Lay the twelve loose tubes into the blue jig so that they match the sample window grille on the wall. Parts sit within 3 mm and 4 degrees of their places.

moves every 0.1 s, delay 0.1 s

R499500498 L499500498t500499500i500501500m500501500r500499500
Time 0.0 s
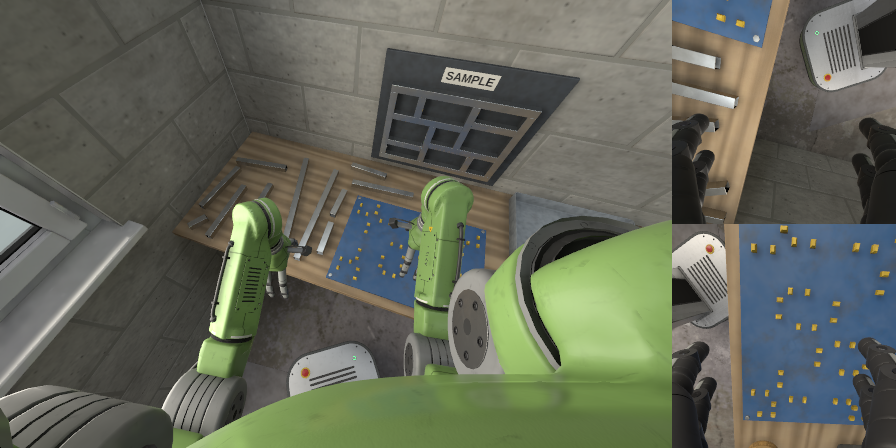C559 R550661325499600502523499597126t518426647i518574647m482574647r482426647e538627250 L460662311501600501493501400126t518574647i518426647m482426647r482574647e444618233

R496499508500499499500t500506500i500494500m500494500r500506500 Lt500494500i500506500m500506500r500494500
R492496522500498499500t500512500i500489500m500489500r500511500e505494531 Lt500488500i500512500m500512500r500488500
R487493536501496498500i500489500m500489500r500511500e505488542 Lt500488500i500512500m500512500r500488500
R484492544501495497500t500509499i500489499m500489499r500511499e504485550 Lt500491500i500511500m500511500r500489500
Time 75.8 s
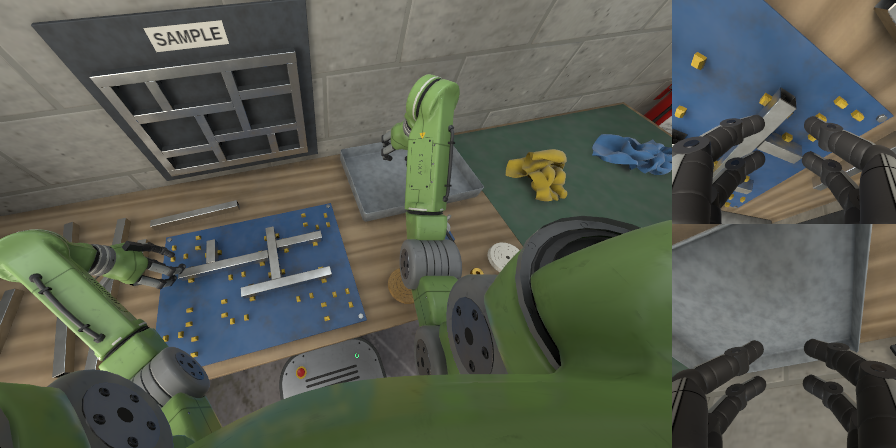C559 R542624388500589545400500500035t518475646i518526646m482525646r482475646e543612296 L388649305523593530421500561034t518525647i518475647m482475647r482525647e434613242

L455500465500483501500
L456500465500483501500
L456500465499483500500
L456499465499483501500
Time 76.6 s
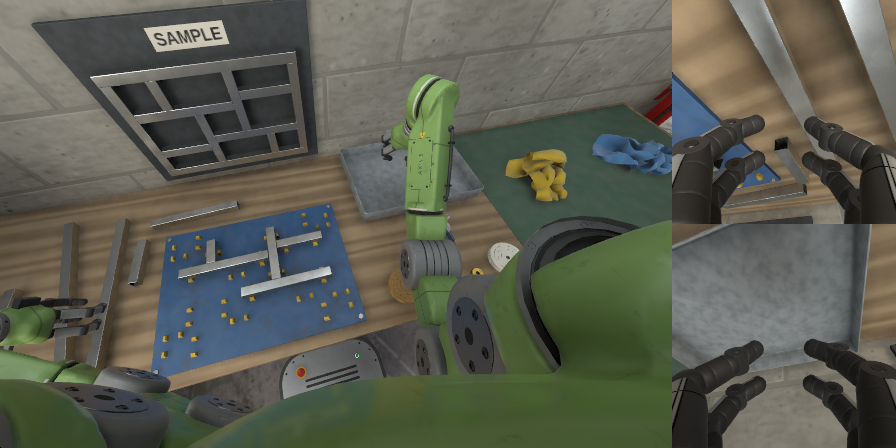C559 R542624388500589545400500500035t518475646i518526646m482525646r482475646e543612296 L351650276506593537401501515034t518525647i518475647m482475647r482525647e421612237

L457500464500482501500
L457501465499482501500
L457501465499482501500
L457501465500481501500
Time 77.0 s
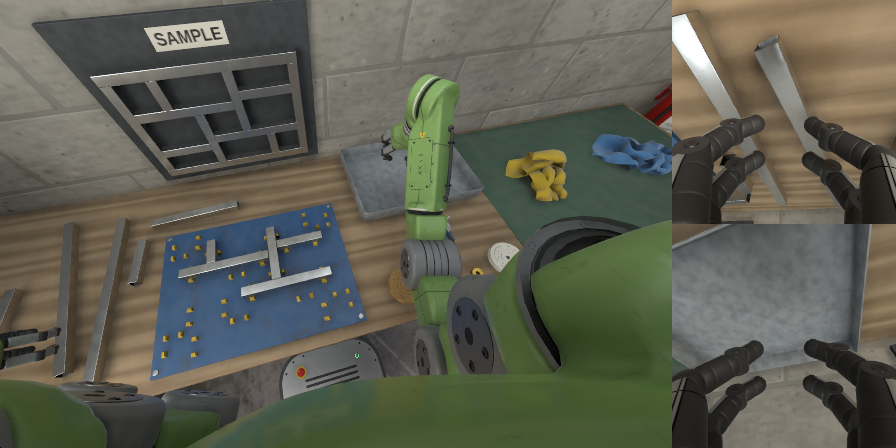C559 R542624388500589545400500500035t518475646i518526646m482525646r482475646e543612296 L332650261497593538401501489034t518525647i518475647m482475647r482525647e411610233

L458500464500481501500
L458501464500481501500
L458501464500481501500
L459501464499481501500
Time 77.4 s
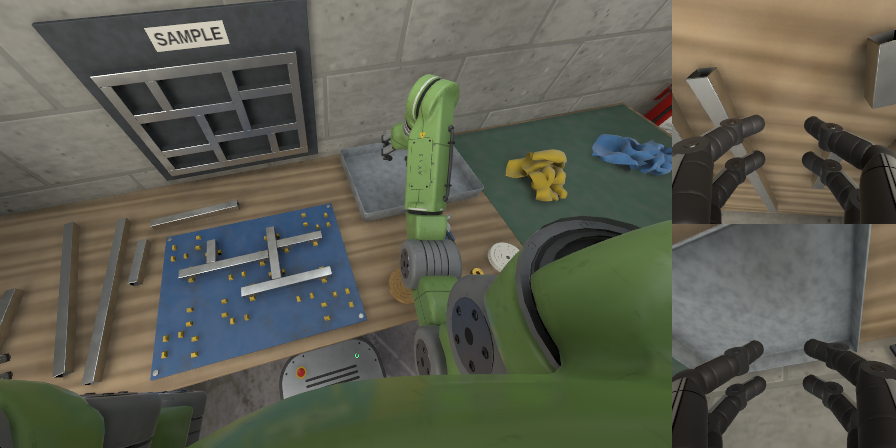C559 R542624388500589545400500500035t518475646i518526646m482525646r482475646e543612296 L314651245487592536407501463034t518525647i518475647m482475647r482525647e400608228

L461501464499481501500
L468501469500483502500
L476501475500487502500
L487500486499492501500
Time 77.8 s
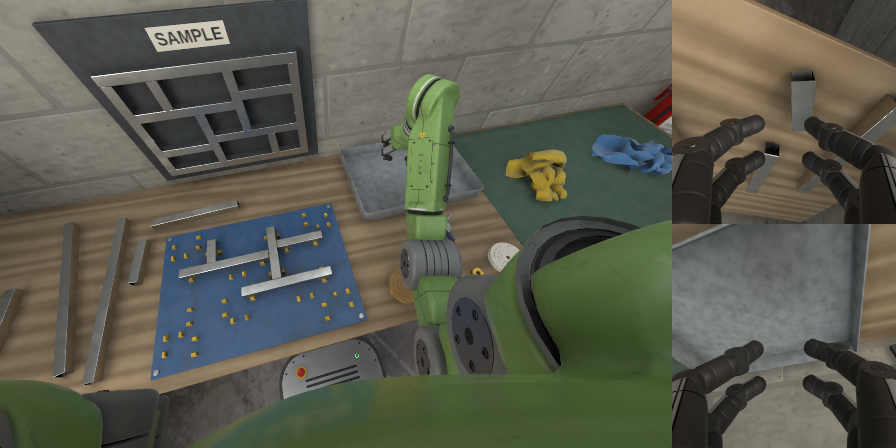C559 R543624388500589545400500500035t518475646i518526646m482525646r482475646e544612296 L299652231478592532419501441034t518525647i518475647m482475647r482525647e390603222

hold
L501499501
hold
hold
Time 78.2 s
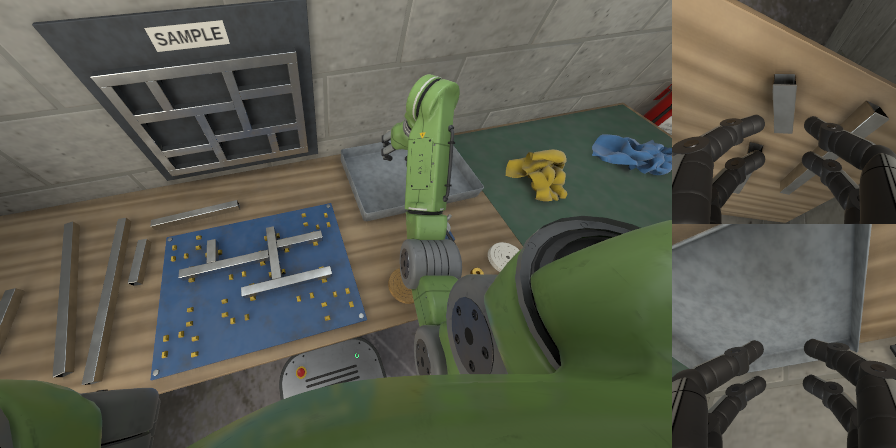C559 R543624388500589545400500500035t518475646i518526646m482525646r482475646e543612296 L297652228477593530422500437034t518525647i518475647m482475647r482525647e387602221

hold
L501499500
L501498501
L501497502
hold
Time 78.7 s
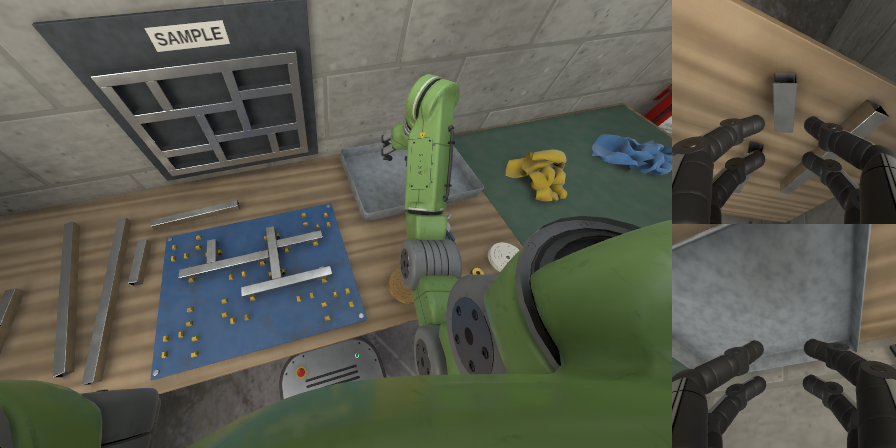C559 R542624388500589545400500500035t518475646i518526646m482525646r482475646e544612296 L297652229476593530422500437034t518525647i518475647m482475647r482525647e387602221

hold
hold
L502513498
L502526498
